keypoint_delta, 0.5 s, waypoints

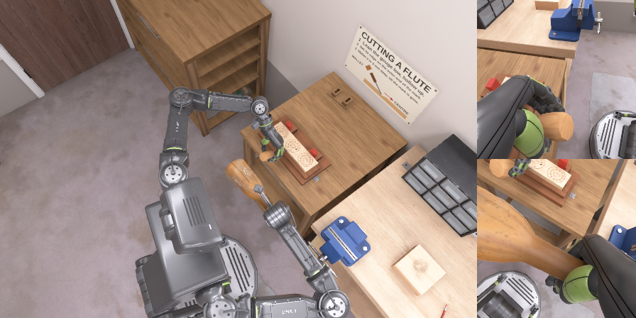R 77 1234 339, -42 90 -6, 73 38 57, 0, tips 13 52 118, 20 40 121, 5 35 117, -11 44 118, -28 47 109. L 88 1283 595, -30 85 -43, -91 -12 40, 23, tips -15 -26 117, 22 -60 123, 5 -68 126, -10 -76 122, -26 -72 109. Base. Camera 2278, -2 91 42, 100 2 0

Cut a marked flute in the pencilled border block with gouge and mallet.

R502499498498499503497499504t503526485i497479486m499500500r500500500l501500500 L502497502519504493489500507t519463489i499513495m500515495r501503500l499505500 B500500500
